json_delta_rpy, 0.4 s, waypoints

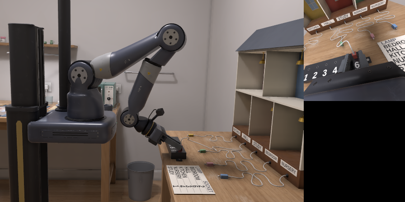R 431 -44 829, 87 0 -50, 0 -100 0, 28. Base. Camera 265 -1107 1158, 5 99 -14, 100 -5 3

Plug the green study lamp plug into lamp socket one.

{"arm": {"position": {"x": -7.5, "y": 0.2, "z": 14.0}, "rotation": {"roll": -0.3, "pitch": 6.5, "yaw": 0.5}}, "base": {"forward": 0.0, "left": -0.6, "turn_left": 0.0}}
